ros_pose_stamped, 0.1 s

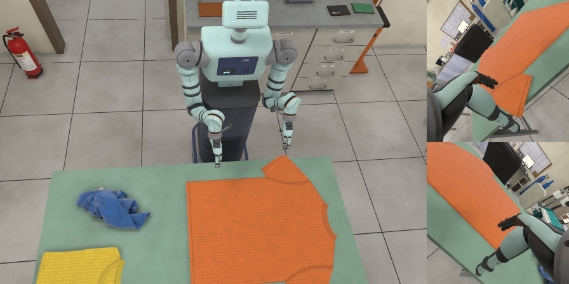R 445 -119 952, 0 0 -100, 100 0 0, 81, tips 13 -10 103, 18 89 104, 3 89 105. L 385 216 975, 0 0 -100, -100 0 0, 81, tips 13 10 103, 18 -89 104, 3 -89 105. Base. Camera 1106 -287 2289, -48 10 -87, 10 99 6
right_pose: {position: {x: 0.4451, y: -0.1191, z: 0.9516}, orientation: {x: -0.707, y: -0.707, z: 0.002, w: 0.001}}
right_gripper: {position: 0.0806}
right_thumb: {thumb_x: 0.0126, thumb_y: -0.0099, thumb_z: 0.1034}
right_index: {index_x: 0.0178, index_y: 0.0886, index_z: 0.1044}
right_middle: {middle_x: 0.0034, middle_y: 0.0895, middle_z: 0.1053}
left_pose: {position: {x: 0.3852, y: 0.2158, z: 0.9752}, orientation: {x: 0.707, y: -0.707, z: -0.001, w: 0.001}}
left_gripper: {position: 0.0806}
left_thumb: {thumb_x: 0.0128, thumb_y: 0.0100, thumb_z: 0.1034}
left_index: {index_x: 0.0178, index_y: -0.0887, index_z: 0.1044}
left_middle: {middle_x: 0.0034, middle_y: -0.0895, middle_z: 0.1052}
base: {forward: 0.0000, left: 0.0000, turn_left: 0.000}

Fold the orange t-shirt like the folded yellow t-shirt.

right_pose: {position: {x: 0.4620, y: -0.1408, z: 0.9501}, orientation: {x: -0.707, y: -0.707, z: 0.001, w: 0.001}}
right_gripper: {position: 0.0770}
right_thumb: {thumb_x: 0.0126, thumb_y: -0.0069, thumb_z: 0.1044}
right_index: {index_x: 0.0178, index_y: 0.0856, index_z: 0.1054}
right_middle: {middle_x: 0.0034, middle_y: 0.0855, middle_z: 0.1053}
left_pose: {position: {x: 0.3963, y: 0.2231, z: 0.9667}, orientation: {x: 0.707, y: -0.707, z: -0.001, w: 0.001}}
left_gripper: {position: 0.0753}
left_thumb: {thumb_x: 0.0128, thumb_y: 0.0060, thumb_z: 0.1044}
left_index: {index_x: 0.0178, index_y: -0.0847, index_z: 0.1054}
left_middle: {middle_x: 0.0034, middle_y: -0.0855, middle_z: 0.1052}
base: {forward: 0.0000, left: 0.0001, turn_left: 0.000}
